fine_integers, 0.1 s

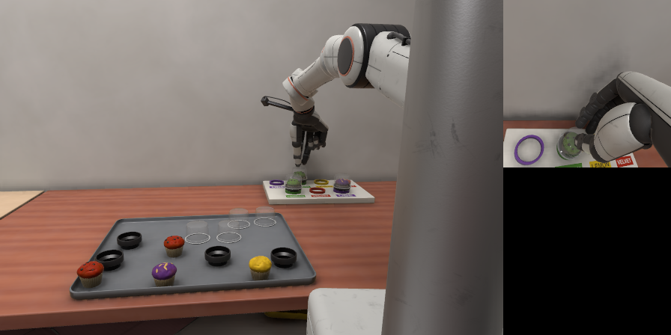R 951 111 906, 10 4 -99, 91 -41 8, 8, tips 22 52 177, 34 81 178, 9 81 177, -14 57 94, -30 55 85. Base. Camera -215 249 1143, 97 2 -22, 3 -100 0
95107,11139,90583,26143,16949,1719,790,2153,5177,17691,3355,8087,17800,876,8107,17749,-1391,5714,9395,-3005,5517,8469,0,0,0

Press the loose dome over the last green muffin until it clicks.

95144,11164,90264,26139,16957,1725,845,2160,5118,17620,3328,8075,17789,879,8120,17746,-1395,5713,9411,-3042,5520,8497,-3,8,1
